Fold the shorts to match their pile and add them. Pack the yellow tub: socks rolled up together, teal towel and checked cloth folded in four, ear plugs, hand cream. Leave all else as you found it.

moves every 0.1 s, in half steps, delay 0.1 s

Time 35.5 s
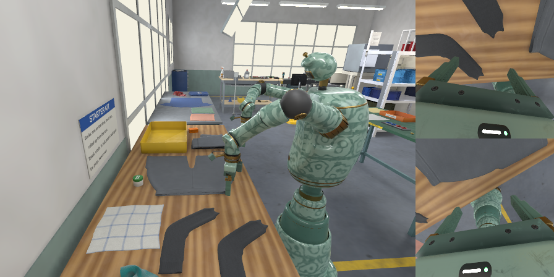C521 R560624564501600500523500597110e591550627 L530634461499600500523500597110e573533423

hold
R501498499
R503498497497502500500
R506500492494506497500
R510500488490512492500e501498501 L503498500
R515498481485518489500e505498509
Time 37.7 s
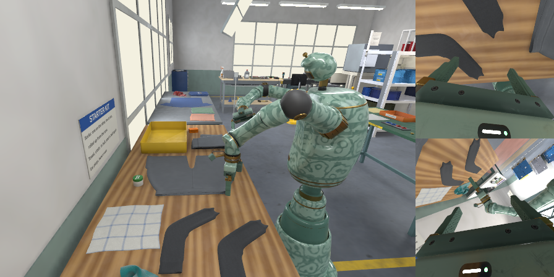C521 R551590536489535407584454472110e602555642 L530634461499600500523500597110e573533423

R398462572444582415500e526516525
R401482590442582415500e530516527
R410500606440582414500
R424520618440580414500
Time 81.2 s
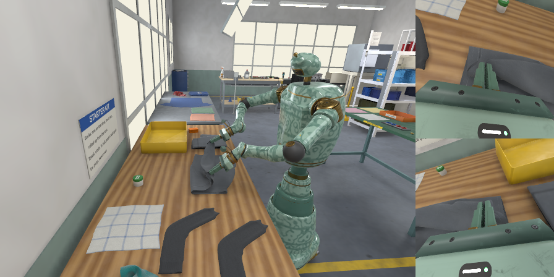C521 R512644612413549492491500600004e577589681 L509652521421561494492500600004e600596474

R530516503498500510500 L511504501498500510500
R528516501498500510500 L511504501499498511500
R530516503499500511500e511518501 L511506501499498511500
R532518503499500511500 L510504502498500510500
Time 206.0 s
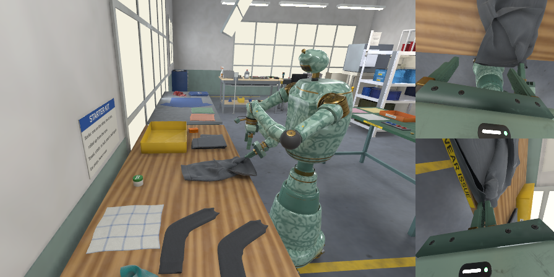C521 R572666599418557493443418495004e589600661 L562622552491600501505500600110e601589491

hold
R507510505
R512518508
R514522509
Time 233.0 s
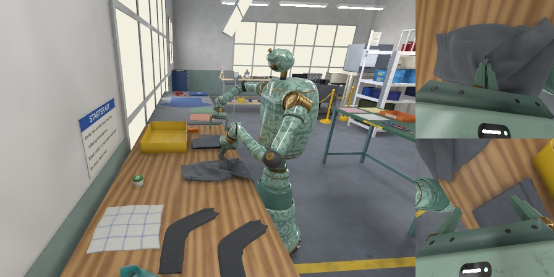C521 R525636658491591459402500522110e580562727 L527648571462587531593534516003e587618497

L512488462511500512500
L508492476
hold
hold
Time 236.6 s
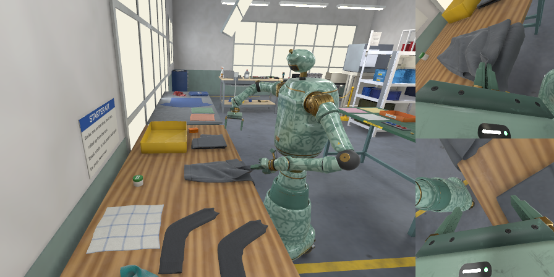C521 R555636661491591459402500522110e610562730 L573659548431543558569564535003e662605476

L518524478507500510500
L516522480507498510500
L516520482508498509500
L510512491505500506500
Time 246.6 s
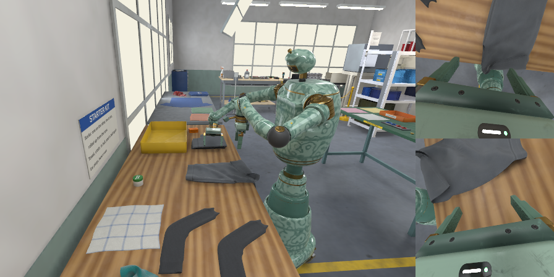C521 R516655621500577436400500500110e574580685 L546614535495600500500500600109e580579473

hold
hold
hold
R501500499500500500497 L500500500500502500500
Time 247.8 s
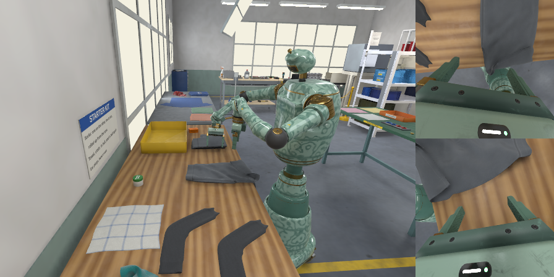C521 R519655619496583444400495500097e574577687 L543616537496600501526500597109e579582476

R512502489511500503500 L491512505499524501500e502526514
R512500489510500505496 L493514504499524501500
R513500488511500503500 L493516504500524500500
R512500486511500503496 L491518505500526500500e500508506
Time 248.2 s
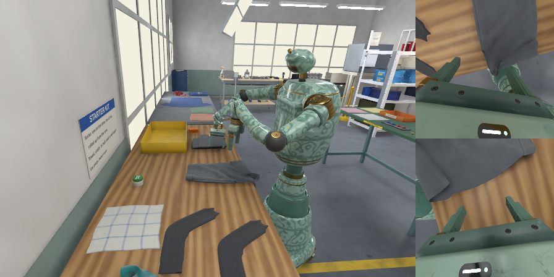C521 R522656617493587451400492500090e573574687 L541619537496600501543501590105e579586478

R511500485511500503500 L493520504500526500500
R511500485513500505496 L493522504500528500496
R512500484513500505500 L493524504499528499500
R512500484510500505496e484480485 L493524504499528501500
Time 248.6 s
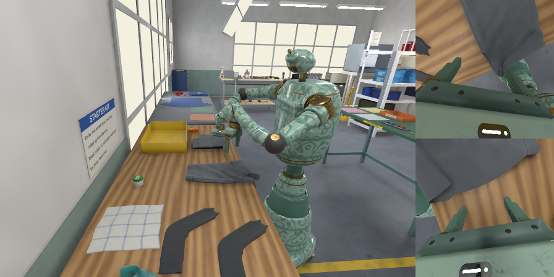C521 R524656613490591459401489499082e571571685 L539624538497600502561500579101e580590480

R511500482511500503500e482484481 L493528504499528501500
R509500481513500505496e484490479 L494530503500528500500
R511500479513500505500 L493530504500528500500
R511500479513500505496 L496532504500528500496
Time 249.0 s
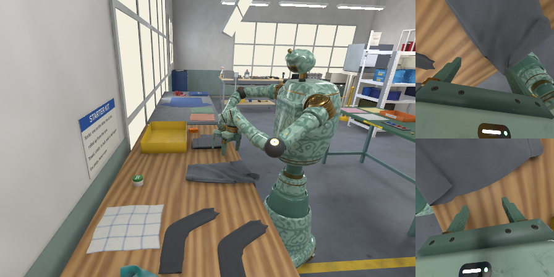C521 R526656609487594467401485498074e568568681 L537630539498600502577500564101e581596484

R509500481513500505500 L496534504499528501500
R508500479513500505495 L496536504499530501500
R508500476513500505500 L496534504499530499500
R507500478513500505497 L497536503499528499500
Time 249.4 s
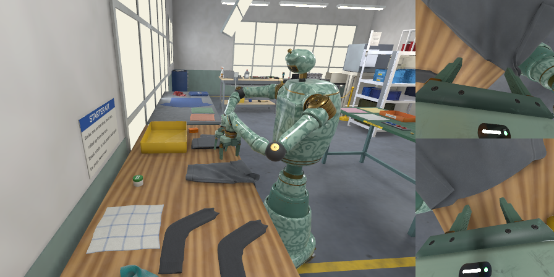C521 R528656605483596476402482496065e564567676 L536638540499600501589501546097e584603488

R507500480513500505500 L496536501499526501500
R505500479513500505496 L497536503499526501497
R507500478510500505500 L499536501500526500500
R505498479510500505496 L499536501500526500500
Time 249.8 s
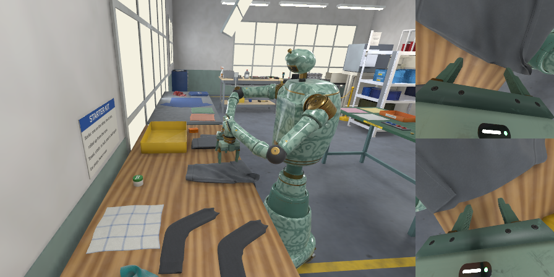C521 R529656600479597485403478494058e560566669 L535646540500600501596500527094e587608492

R505498479511500503500 L499534501499526501500
R504500478513500505497 L499534501500526500497
R502500479510500505500 L500534500500524500507
R502500479510500505500 L500534500499522501500
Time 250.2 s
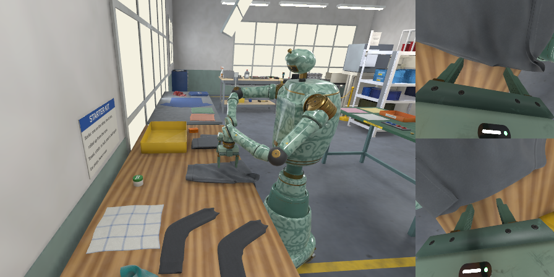C521 R530657595476597493403476492051e557566661 L535654540500600500600500507091e589612495

R504504480508500503500 L500534500499518501500
R502514479 L500536500500512500500
R502532476503500500500 L501540501
R503548473500500500503e496530460 L501544501
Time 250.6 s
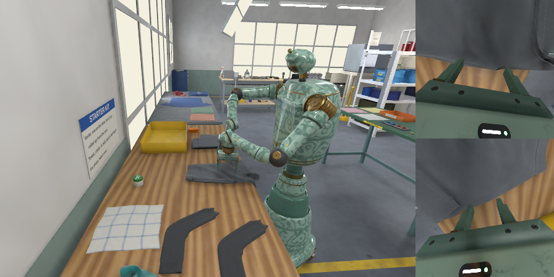C521 R530659591474597497404474491051e555567654 L535662540501600500600499495091e592615497

R504558472500500500500 L500548500501500501500
R504560475500500500495 L501546499
R503538486 L501528499
R503512494
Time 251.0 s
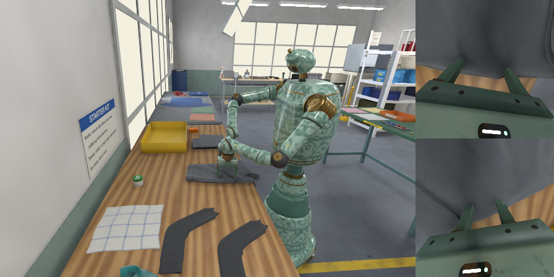C521 R531671585475597498404475491049e555575645 L535672540501600500600499495091e594617499

hold
hold
hold
hold
L500502500
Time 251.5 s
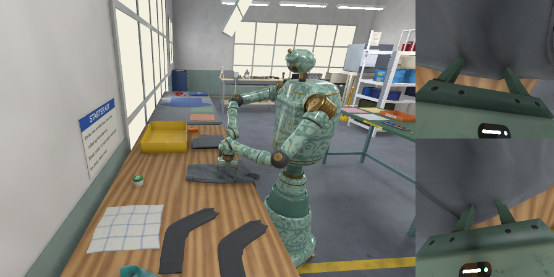C521 R531672585474597498404474491049e556576645 L535673540500600500600500495091e594617499

L500510500
L501514501
L501514501
L500512500
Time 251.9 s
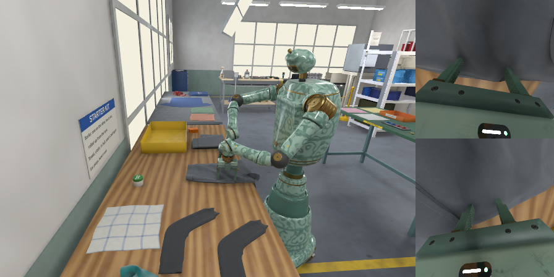C521 R531672585474597498404474491049e556576645 L535675540500600500600500495091e594618499

L500510500
hold
hold
hold
hold
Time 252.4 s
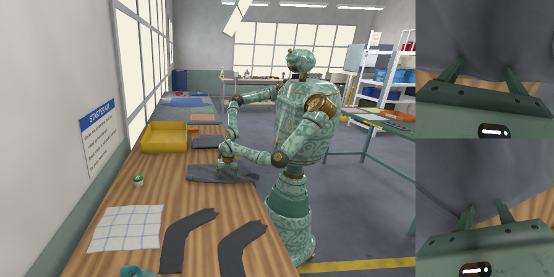C521 R531672585474597498404474491049e556576645 L535676540500600500600500495091e594618500

L501504499
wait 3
L501506499
hold
hold
R510498502
R520498501
R523500501
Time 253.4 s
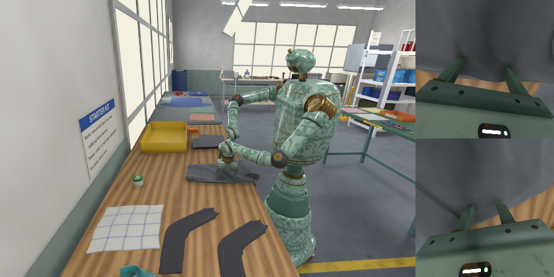C521 R532671585474597498404474491049e556576645 L535676540500600500600500495091e594618500

R525500501
R525498501
R525498501
R527498500
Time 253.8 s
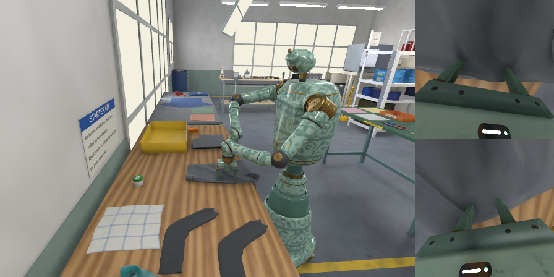C521 R537671586474597498404474491049e556576646 L535676540500600500600500495091e594618500

R528500501
R528500501
R528500501
R531498501
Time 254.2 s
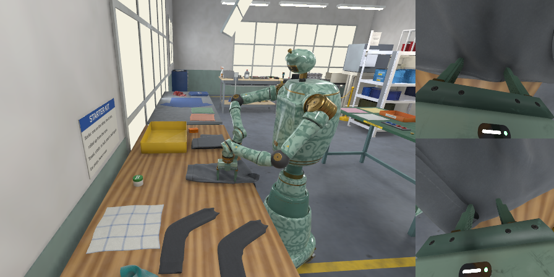C521 R543671586474597497404474491049e556576647 L535676540500600500600500495091e594618500

R531498501
R531498501
R531498501
R533498500
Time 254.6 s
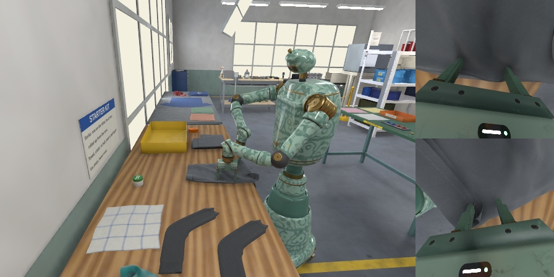C521 R550671586474597498404474491049e556577647 L535676540500600500600500495091e594618500

R531496501
R531496501
R531498501
R530500500
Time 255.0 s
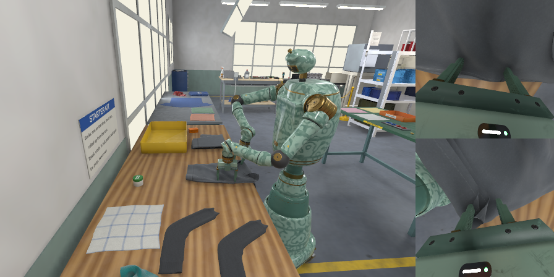C521 R556670586474597497404474491049e556578647 L535676540500600500600500495091e594618500

R530500500e499502490
R530500500
R527500500
R527502500
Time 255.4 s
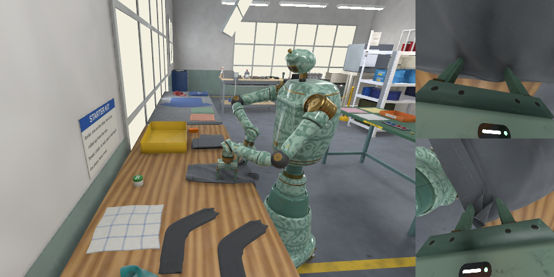C521 R563670586474597497404474491049e556579646 L535676540500600500600500495091e594618500

R527502500
R525502501
R524504500
R524504500
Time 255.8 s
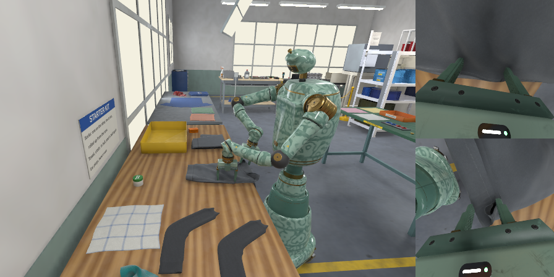C521 R569670587474597497404474491049e557581645 L535676540500600500600500495091e594618500

R521502500
R514500501
R506500500
hold
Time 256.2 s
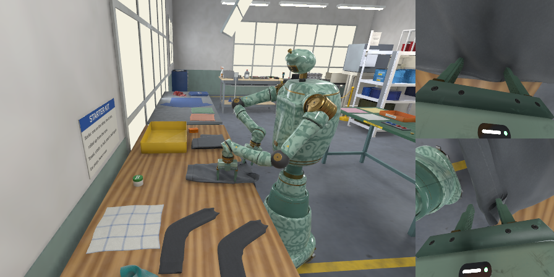C521 R573671587474597497404474491049e557582644 L535676540500600500600500495091e594618500

hold
hold
hold
R499500499
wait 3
R493484501
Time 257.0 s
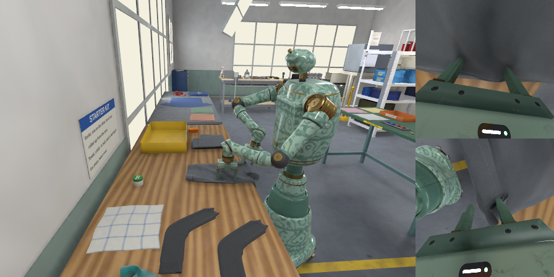C521 R573671586474597497404474491049e557582644 L535676540500600500600500495091e594618500

R486468502
R484464504
R483466505
R480470505
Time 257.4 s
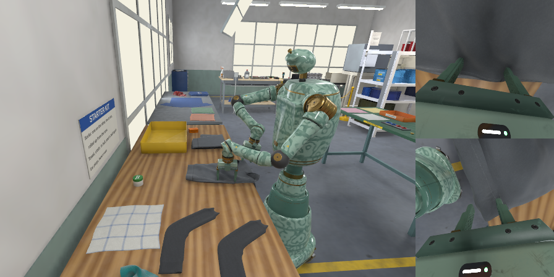C521 R570665587474597497404474491049e556578645 L535676540500600500600500495091e594618500

R479474503
R477482505
R476490506
R469496507
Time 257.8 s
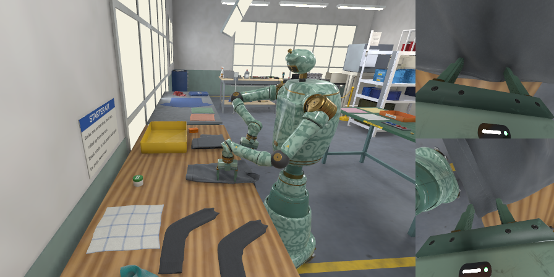C521 R565660588474597497404474491049e555573648 L535676540500600500600500495091e594618500

R461500508
R453502511
R450504511
R450504513
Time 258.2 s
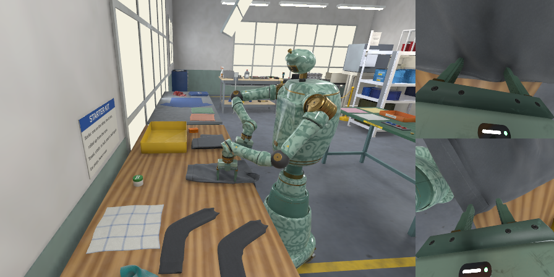C521 R557660590474597498404474491049e556571652 L535676540500600500600500495091e594618499

R451504512
R460506510
R471510507
R484518504
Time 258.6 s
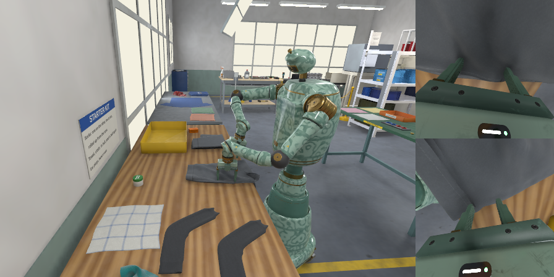C521 R547662592475597498404475491049e556570655 L535676540500600500600500495091e594618499

R493528501
R500540500e502524490
R506544500e503526489
R511528501
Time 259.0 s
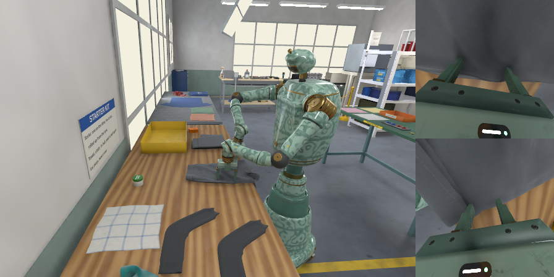C521 R546669593475597498404474491049e557574654 L535676540500600500600500495091e594618499

R515510502
R529500506
R541498506
R548498508
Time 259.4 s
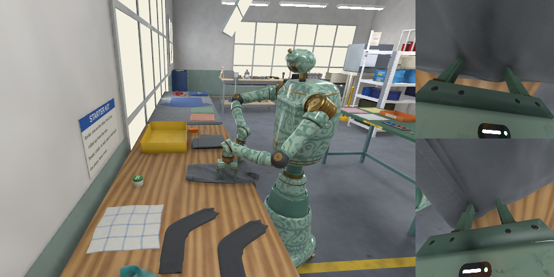C521 R551671594474597497404474491049e557577654 L535676540500600500600500495091e594618500

R549498509
R545498508
R541500506
R538504506
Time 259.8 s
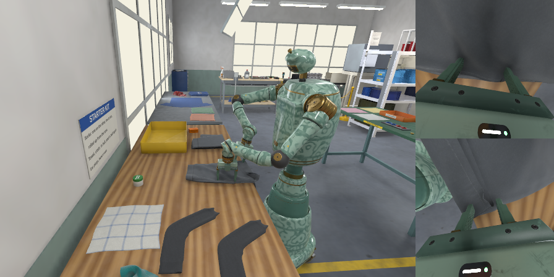C521 R561671595474597497404474491049e558579656 L535676540500600500600500495091e594618500

R535506506
R532508506
R532510506
R531512504e510526505
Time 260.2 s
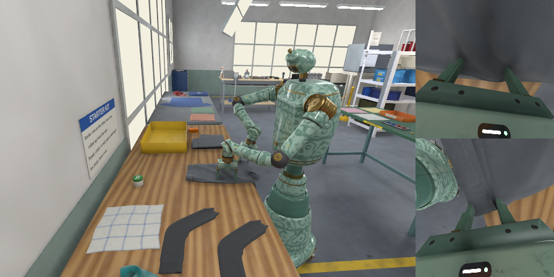C521 R568672597474597497404474491049e559582656 L535676540500600500600500495091e594618500

R531514504e516536512
R529516506e517534509
R527514505
R518508502
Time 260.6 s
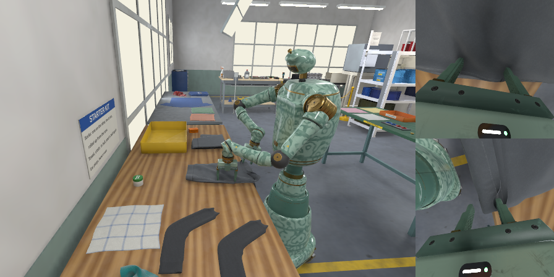C521 R575675598474597498404474491049e562588658 L535676540500600500600500495091e594618499

hold
hold
hold
hold
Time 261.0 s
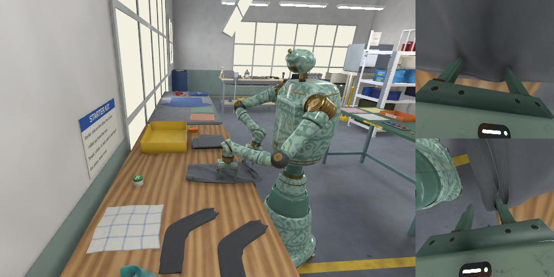C521 R577676598474597497404474491049e563590658 L535676540500600500600500495091e594618499

hold
hold
hold
hold
